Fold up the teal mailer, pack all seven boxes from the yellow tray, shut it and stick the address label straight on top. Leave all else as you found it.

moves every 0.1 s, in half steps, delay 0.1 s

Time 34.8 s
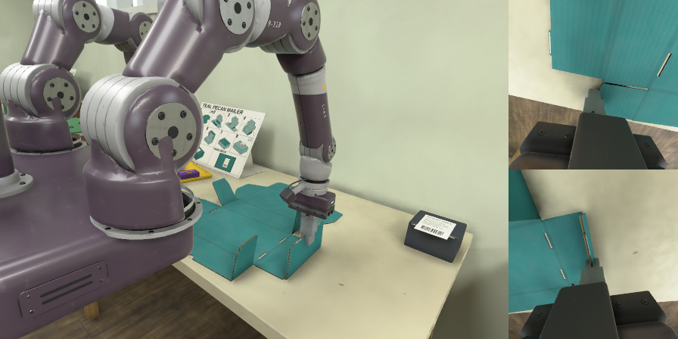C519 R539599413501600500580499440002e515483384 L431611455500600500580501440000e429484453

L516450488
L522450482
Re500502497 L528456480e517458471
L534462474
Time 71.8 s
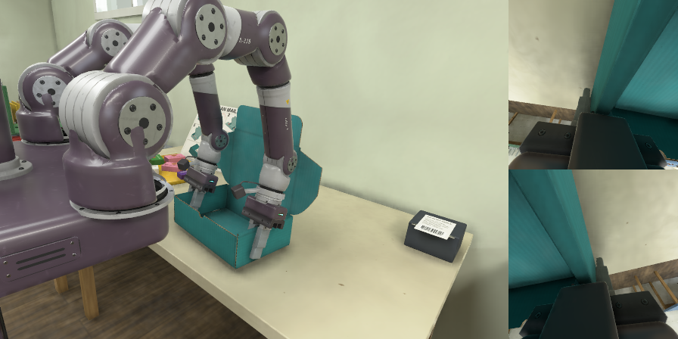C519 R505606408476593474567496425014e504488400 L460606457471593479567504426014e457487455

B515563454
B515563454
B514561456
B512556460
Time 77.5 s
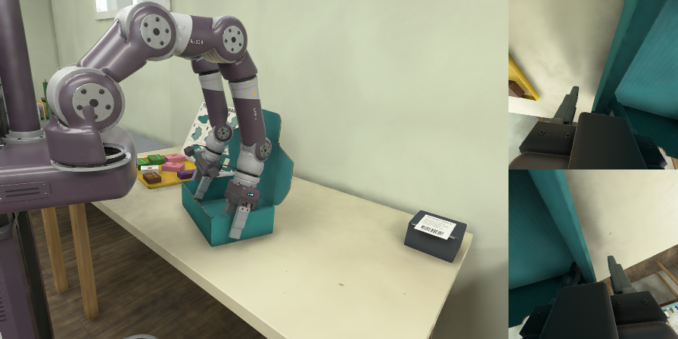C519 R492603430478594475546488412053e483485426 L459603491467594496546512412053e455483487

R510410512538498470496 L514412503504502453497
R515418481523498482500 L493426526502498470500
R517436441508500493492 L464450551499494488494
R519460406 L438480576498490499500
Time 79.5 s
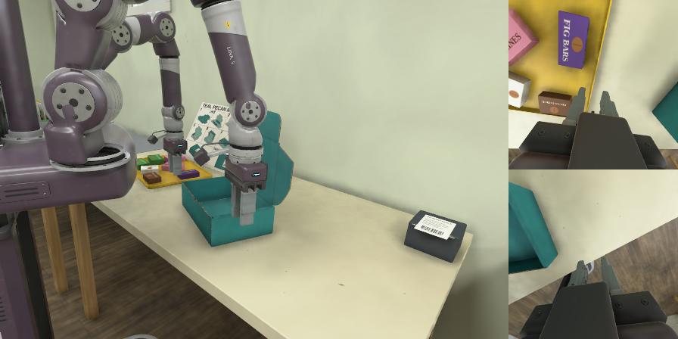C519 R501578398500600500546500411030e472457392 L433601527500600500561500421030e425475518

Re502500501 L500542500e510542507
Re504500502 L500532500502500501494e503534499
Re504500502 L498520499e499522497
L498510499
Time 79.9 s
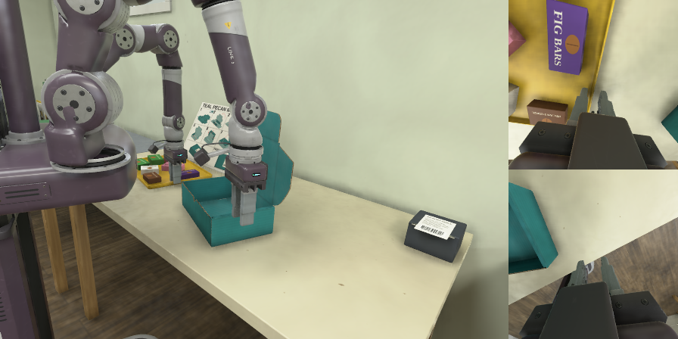C519 R501578399500600500546500411030e473457392 L433610527500600500561500421022e427483520

hold
L500500500
Le498502495
L498500499500500500487
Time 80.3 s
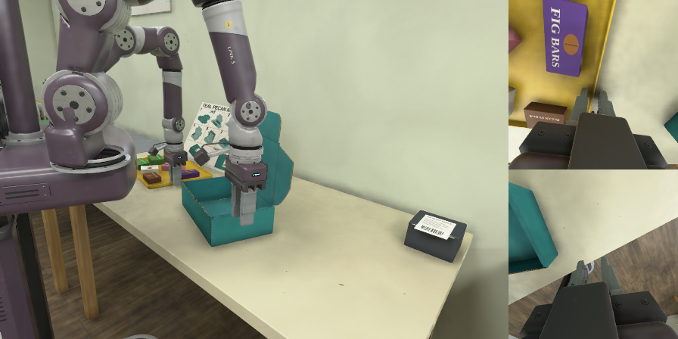C519 R501578398500600500546500411030e473457392 L433611527500600500561500421022e427485521

hold
hold
hold
L500500500500500500492
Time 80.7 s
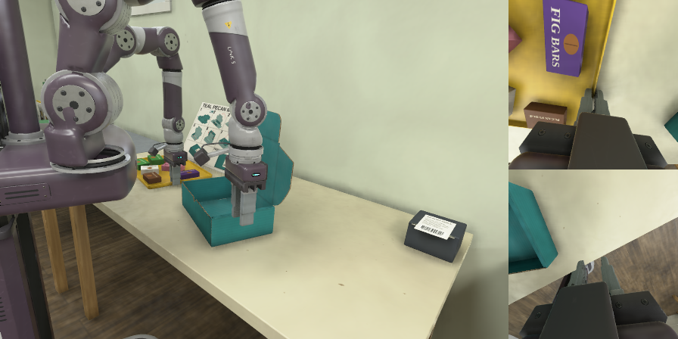C519 R501578398500600500546500411030e473457392 L433612527500600500561500421009e428485521

hold
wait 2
L501500498500498500500
L504498497
L508498493500496500500
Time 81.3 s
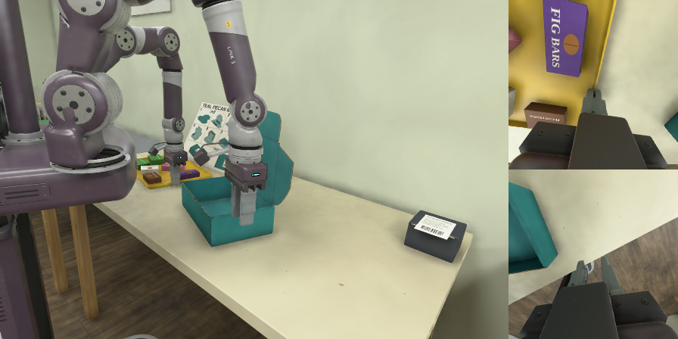C519 R501578398500600500546500411030e473457392 L433611527500600500561500420003e428485521

L513498489500494500500
L519498485500494500500
L528498481500492500500
L532498481500492500500
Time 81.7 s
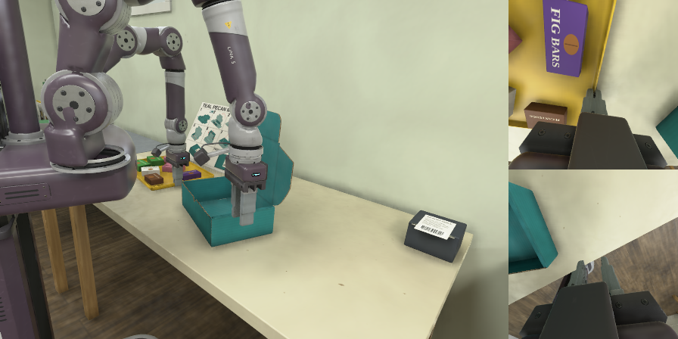C519 R501578398500600500546500411030e473457392 L437611525500600500564500423003e430485519

L532498481500492500500
L527498487500494500500
L514498494
Le489502483
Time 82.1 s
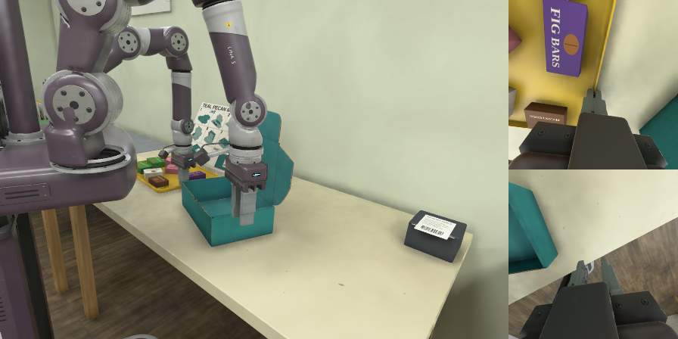C519 R501578398500600500546500411030e473457392 L443612521500600500568500427003e436485516

Le486502484
L500498500e486502484
hold
Le513498509
L504500497500498500500
L513500493500496500500
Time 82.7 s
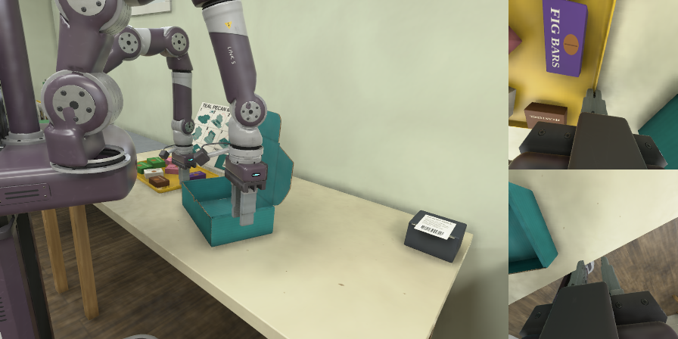C519 R501578398500600500546500411030e473457392 L443611522500600500568500427003e437485516

L524498488500494500500
L536498487500492500500
L539498491500492500500
L533498492500494500500
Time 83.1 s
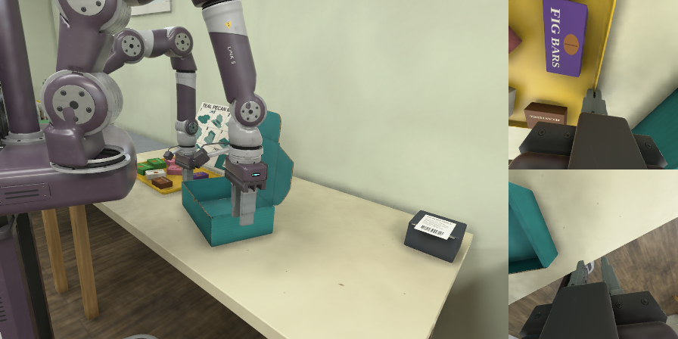C519 R501578398500600500546500411030e473457392 L448612519500600500572500430003e441485514

L528498494500496500500
L527498496500496500500
L526498498502496501500
L524498497
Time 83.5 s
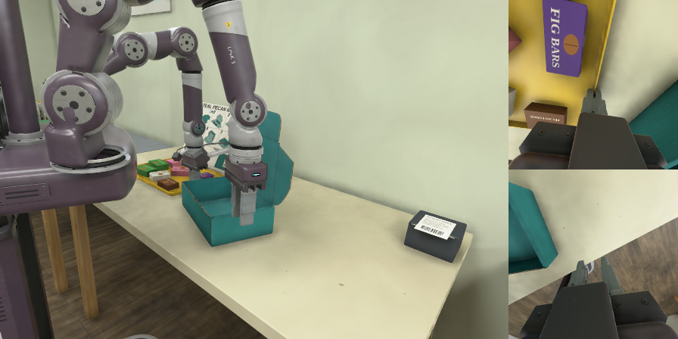C519 R501578398500600500546500411030e473457392 L454612518500600500575500434003e444485511

L515498497500498500500
L505498498500500500520
hold
hold
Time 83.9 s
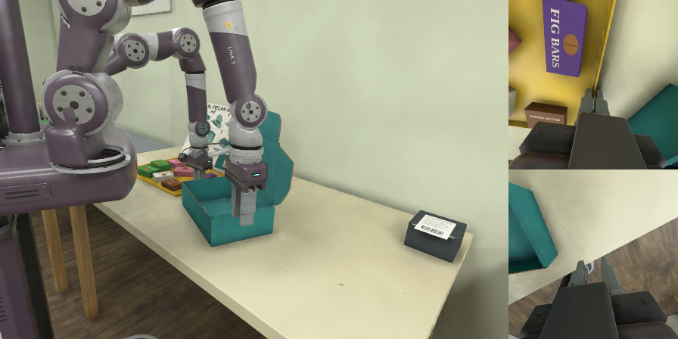C519 R501578398500600500546500411030e473457392 L458611518500600500576500435022e446486510

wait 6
L498498499
hold
hold
L500486500500500500504
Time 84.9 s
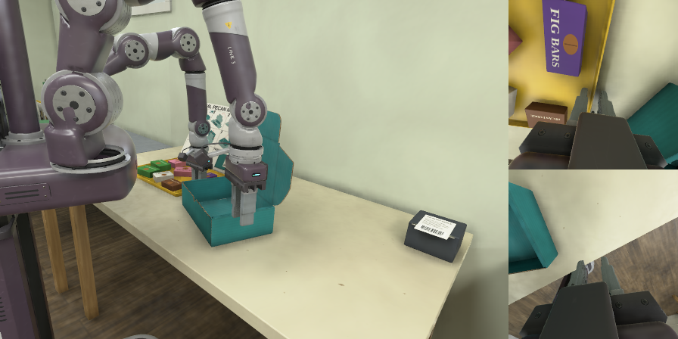C519 R501578398500600500546500411030e473457392 L458611517500600500576500435023e446485510

L498470499500502500506
L489448499500514500500
L477434501500532500500
L458442503500562500500
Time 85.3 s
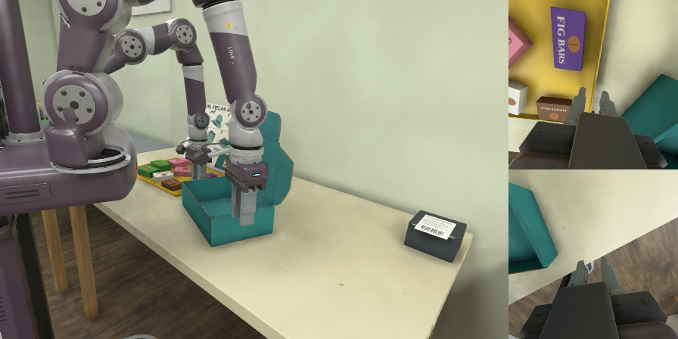C519 R501578398500600500546500411030e473457392 L456603518500600500571500429029e444480508

L444462505499586502500
L436472505499598502500
L434472506499600502500
L434472506499600502500
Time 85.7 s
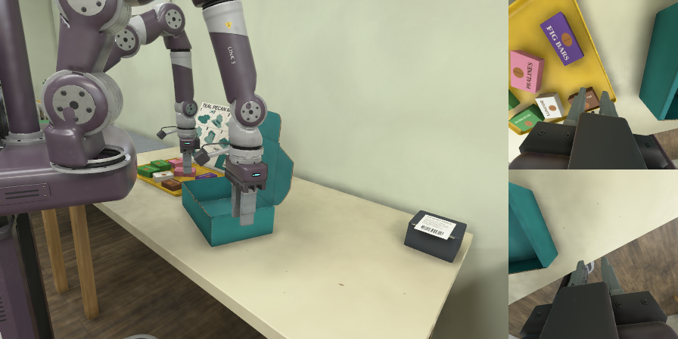C519 R501578398500600500546500411030e473457392 L445595519500600500516500401029e435470509

L436474505499598502512
L444476505499586502500
L454480506500570500528
L470486505500550500500
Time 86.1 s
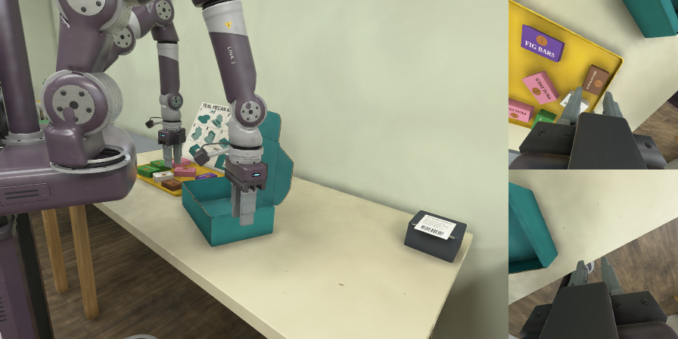C519 R501578398500600500546500411030e473457392 L432589520500600500451500413055e426464511

L483490502499530502500
L492494503499512502500
L497496501500504500500
Re502500501 Le495500493
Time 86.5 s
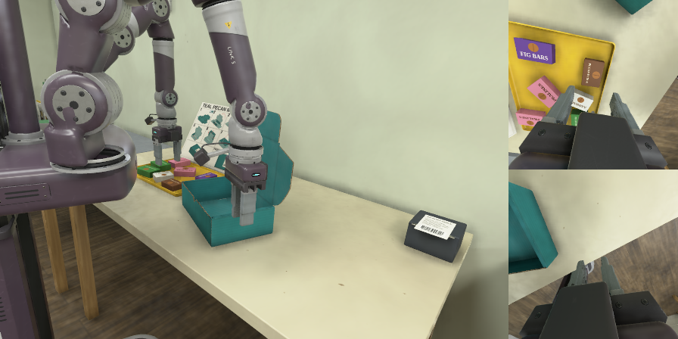C519 R501578398500600500546500411030e473457392 L429588520500600500435500424068e423461512

hold
L498500499
hold
L499508502500498500496
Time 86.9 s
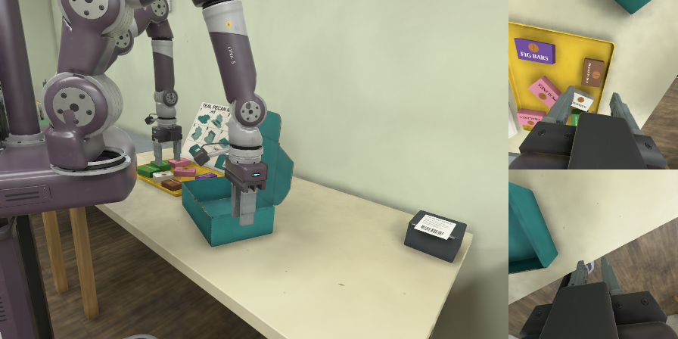C519 R501578398500600500546500411030e473457392 L429588520500600500435500424068e422461511

L502544505
L505584507
L503592506
L501572503
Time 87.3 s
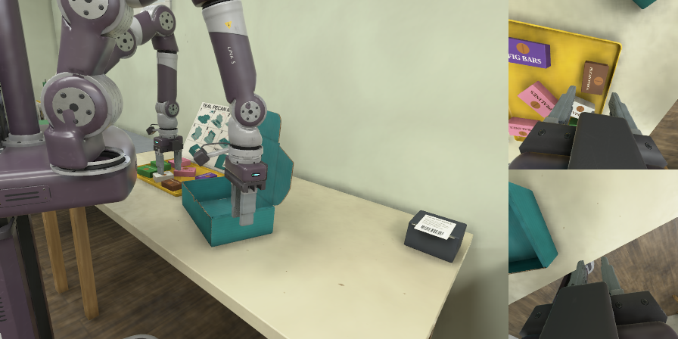C519 R501578398500600500546500411030e473457392 L430600521500600500435499424064e426470517

L498546499
L499526497
L498512499
Le451510439
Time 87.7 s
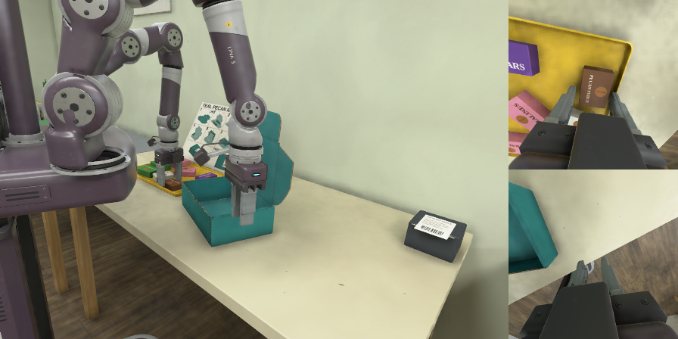C519 R501578398500600500546500411030e473457392 L430609522499600500435500424064e430481522

L498502499500500500460e451508439
L498502499500500500460e451508439
L498502499500500500460e451508439
Re498500499 L500502500500500500490e451508439
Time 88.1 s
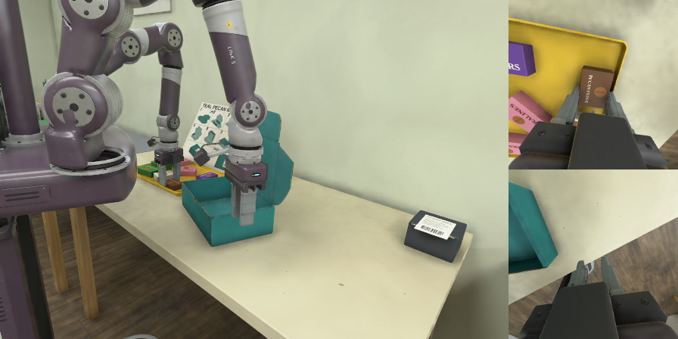C519 R501578398500600500546500411030e473457392 L430609521499600500435499424049e430482522

L500502500503500499490e469506459
L500502500502500501490
L501494503
L500484500
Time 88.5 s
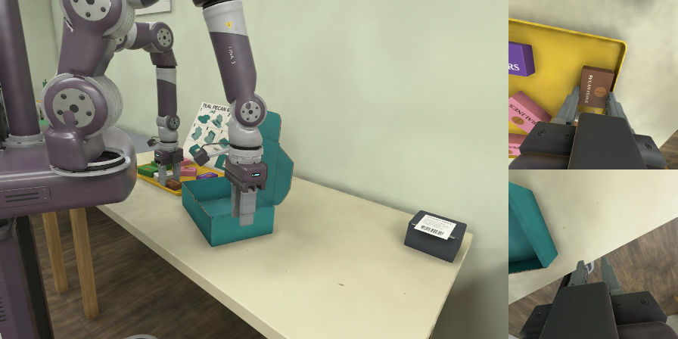C519 R501578398500600500546500411030e473457392 L430609521499600499435499424049e424482515

L499462497e500462496
Re496502498 L502432496500498500500e505432498
L506416497500496500500
L523418478500486500500
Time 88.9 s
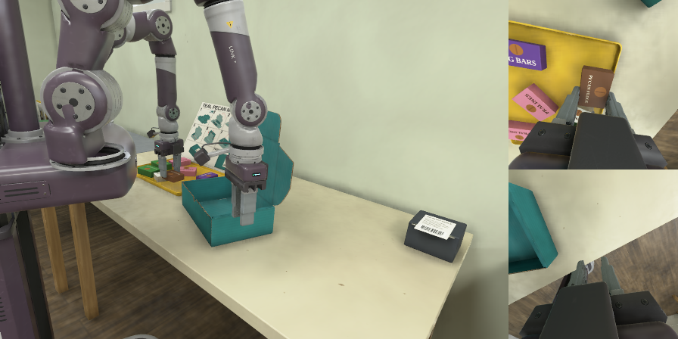C519 R501578398500600500546500411030e474457392 L430598521500600500436500423049e424474514

L548422455500474500500
L575448433499460502500
L593474420497450501500
L601492413496446498500
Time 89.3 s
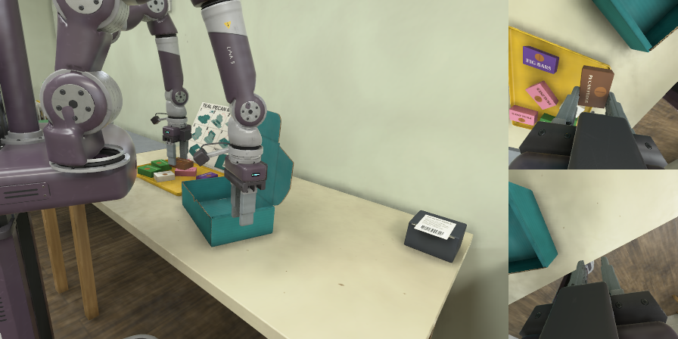C519 R501578398500600500546500411030e473457392 L442585511499600501455501411049e425461500

L602498411497444496500
L603498409497444496500
L603498409496444498500
L603498409498444499500
